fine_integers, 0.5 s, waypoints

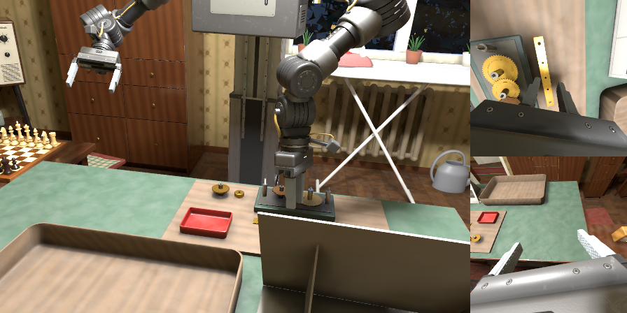R 457 -345 257, 78 19 -60, 33 -94 13, 110. L 577 289 80, 18 13 -98, 96 -24 14, 34. Base. Camera 1345 394 539, -86 -29 -42, -33 94 3
45725,-34508,25695,-27230,-5501,-13877,11000,57650,28863,8025,24411,19293,3411,3366,0,0,0

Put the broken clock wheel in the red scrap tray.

45725,-34486,25706,-27232,-5503,-13880,11000,55809,27839,12067,27824,11835,7811,2766,22,0,-1
